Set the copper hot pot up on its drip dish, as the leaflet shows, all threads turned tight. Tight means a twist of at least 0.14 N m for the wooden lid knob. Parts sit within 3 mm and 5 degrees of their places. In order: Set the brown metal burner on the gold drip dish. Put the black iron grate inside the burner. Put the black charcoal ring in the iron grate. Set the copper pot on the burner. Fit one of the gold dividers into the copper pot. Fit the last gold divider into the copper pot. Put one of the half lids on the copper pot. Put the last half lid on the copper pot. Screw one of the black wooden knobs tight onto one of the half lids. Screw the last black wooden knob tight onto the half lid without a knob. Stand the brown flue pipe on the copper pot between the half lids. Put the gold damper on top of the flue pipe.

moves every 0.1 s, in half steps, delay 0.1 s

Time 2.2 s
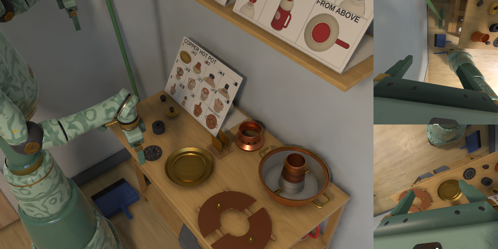C546 R439752465499600500457500590110e380686425 L361726632499600500542500409110e318672575

hold
B501498501
B505493503
B509486506
L504498496 B514479509
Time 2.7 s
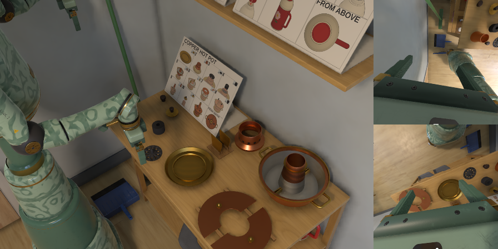C546 R440751464500600500457500590110e381686424 L362726631500600499543499410110e319672574

B518473511
B522467513
B525462515
B528459517
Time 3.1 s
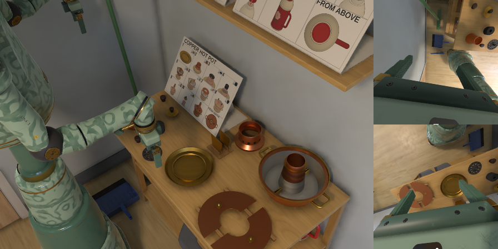C546 R454752460500600500453500589110e395686418 L370726624500600499546500411110e327672566

B530456519
B530455519
B530454519
B530455518
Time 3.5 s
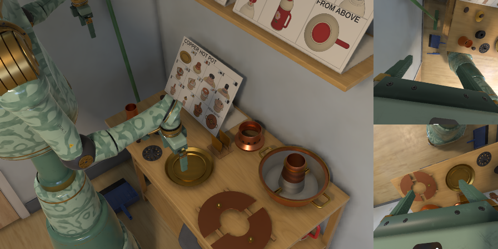C546 R475752455499600500449500586110e417686410 L381726613499600499551500414110e342672554

B529458517
B527461516
R498498502 B524465515
B520470513
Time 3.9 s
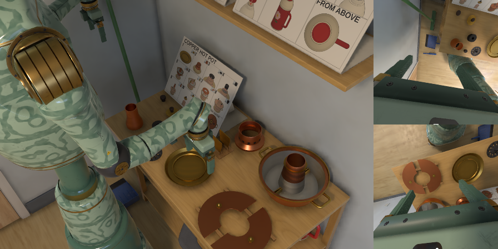C546 R495752451499600500444500583110e440686403 L393726604499600499555500417110e357672542

B515476510
B511482507
B507489504
hold
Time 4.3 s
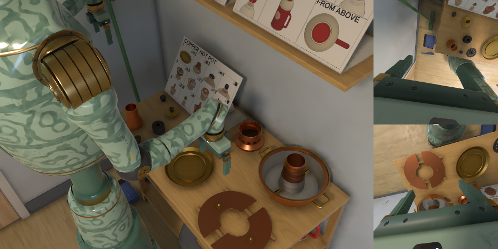C546 R505752449499600500442499581110e453686399 L399725600499600500557500418110e366672536

hold
hold
hold
hold
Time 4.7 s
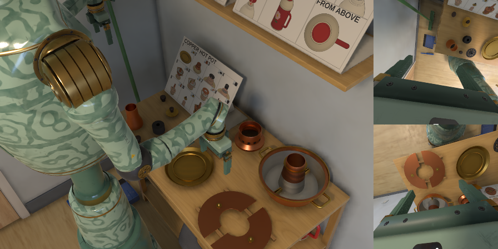C546 R505751449500600500442500581110e454686399 L398726600500600499558500418110e367672535

hold
hold
hold
L508516487500502500500
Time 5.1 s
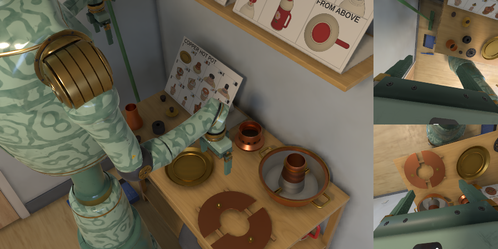C546 R505752449499600500442500581110e454686399 L399726600500600499558500418110e367672535

L517532472500506500500
L529550457500510500500
L536562448500510500500
L541570442500512500500
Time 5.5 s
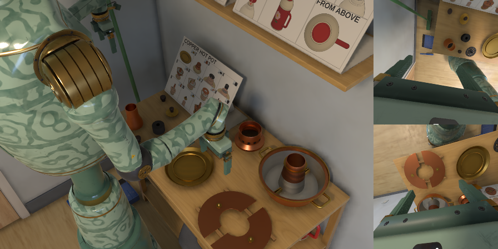C546 R505751449499600500442500581110e454686399 L404734593499600499553500415110e367674532

L541572440500514498500
L539574440500512498500
L539574440502512500500
L541572440502512500500
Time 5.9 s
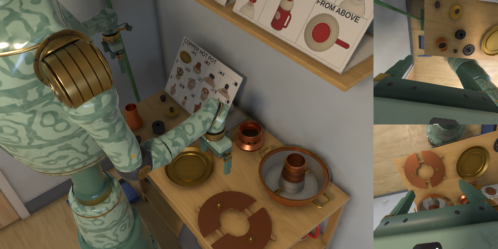C546 R505751449499600500442500581110e454686399 L413751580500600499545499411110e370679525

L543572439500512498500
L541572440500512498500
L541572440500514500500
L541570440500514500500
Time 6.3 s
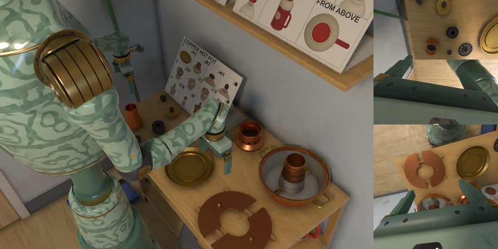C546 R505751449499600500442500581110e454686399 L422767566500600500536500407110e376681520

L539568442500512498500
L534558452500510498500
L526544463502508500500
L515526476
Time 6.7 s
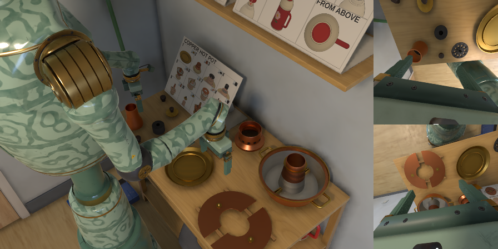C546 R505751449499600500442500581110e454686399 L430781555500600500527500404110e387681518

L507512489500502500500
L503504494
hold
hold
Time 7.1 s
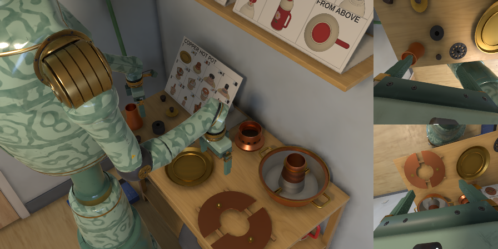C546 R505751449499600500442500581110e454686399 L431784552500600500526500403110e392680518

hold
R500498500
Re496508502 Le487514494
Re494520503 L500498500e475530489
Re492528503 Le469540486
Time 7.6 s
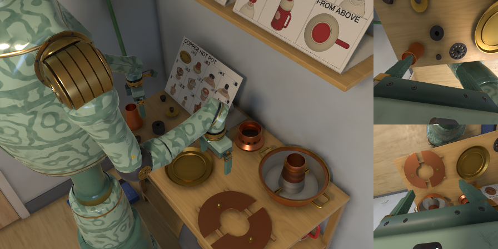C546 R505751449499600500442500581110e454687399 L432784552500600500526500403110e391681517

Re491532505 Le469542488
Re491534509 Le471544489
Re491536511 Le475544489
Re490534513 Le479540490
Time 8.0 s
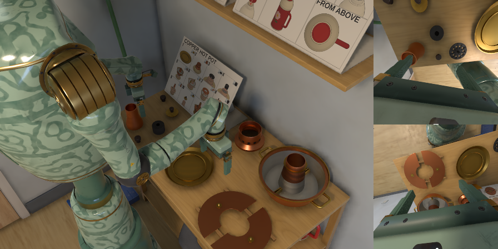C546 R505751449500600500442499581110e452694400 L432784552500600500526500403110e384690514

R498500500e491530511 L498500502e483534492
Re495522509 Le489526495
L500502500
hold
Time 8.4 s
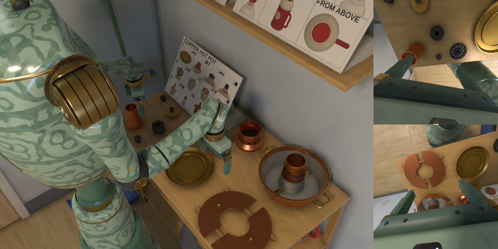C546 R505751449500600500442499581110e450700402 L431784553500600500526500404110e380698512

L500500500
R500502498
hold
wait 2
Re497508506 Le494510497
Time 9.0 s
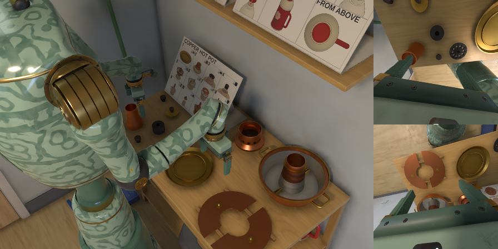C546 R505751449500600500442500581110e450700403 L431784553500600500526500403110e380698512

hold
hold
hold
hold
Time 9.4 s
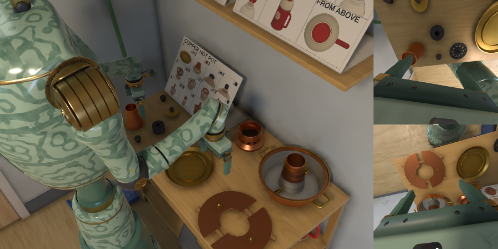C546 R505751449499600500442500581110e450702403 L431784553500600500526500403110e380699512

hold
Re514504487
R502498500e537504460
R502498500e557500442
R502498500e568492437
